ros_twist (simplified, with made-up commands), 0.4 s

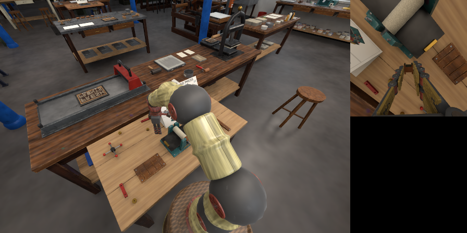R 590 -13 136, 0 0 -100, -86 51 0, 24. Base. Head -29 48. Camera 47 154 906, 58 -32 -75, -48 -88 0

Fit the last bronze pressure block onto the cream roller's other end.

twist: {linear: {x: 0.001, y: -0.115, z: 0.091}, angular: {x: 0.02, y: -0.01, z: 0.67}}
gripper: {position: 0.000}
cmd_vel: {linear: {x: 0.000, y: 0.000}, angular: {z: 0.000}}
head: {pan: 0.00, tilt: 0.00}
